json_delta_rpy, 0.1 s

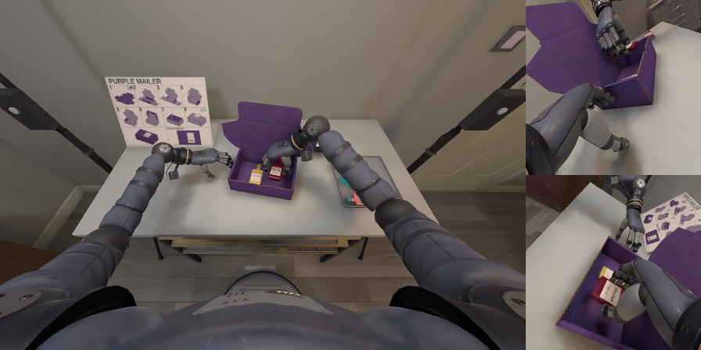R 520 -47 390, -11 2 -99, 22 98 0, 43, tips 15 16 124, 21 75 126, 4 75 125, -13 74 121, -28 72 109. L 561 173 332, 4 -38 -92, -31 88 -37, 78, tips 15 -1 124, 21 -93 126, 4 -93 125, -12 -94 121, -28 -95 107. Base. Head 0 54. Camera 123 1 919, 58 0 -81, 0 -100 0

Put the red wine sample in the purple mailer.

{"right": {"position": {"x": 0.5, "y": 0.8, "z": -20.1}, "rotation": {"roll": -0.2, "pitch": 0.0, "yaw": 0.2}, "grip": 0.30}}
